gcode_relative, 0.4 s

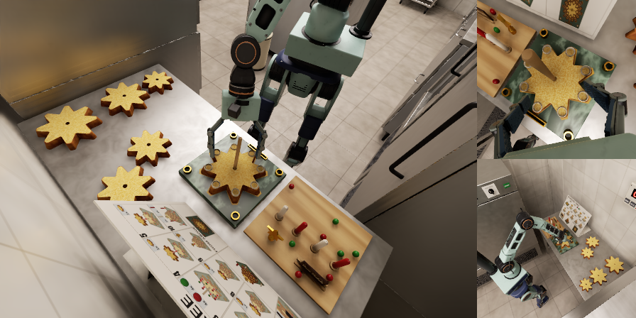R 580 -87 67, 34 17 -92, 44 -90 0, 122. Base. Camera 949 21 608, -55 -14 -82, -40 91 11

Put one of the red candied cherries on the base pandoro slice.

G91 G1 X-25.0 Y34.7 Z18.7 A-2.2 B4.3 C0.3 S57.3
